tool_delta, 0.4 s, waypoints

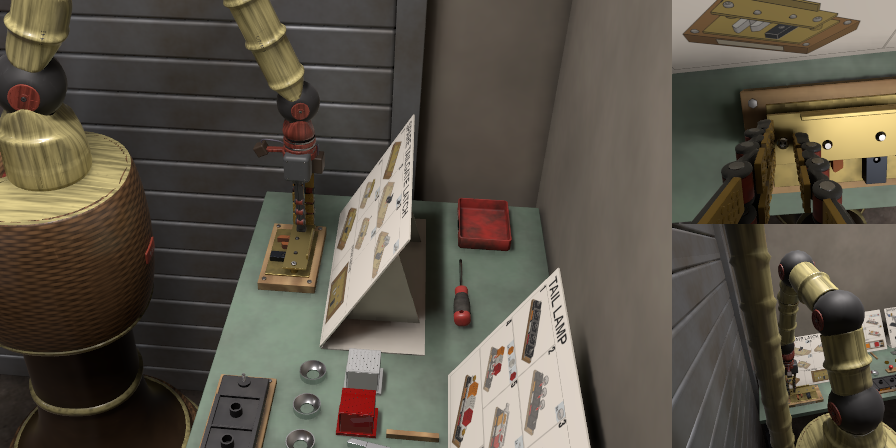R -71 1016 1388, 0 100 0, -15 0 -99, 16. Base. Camera 1078, 0 59 80, 100 0 0

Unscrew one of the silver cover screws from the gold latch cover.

R499499501500500596491
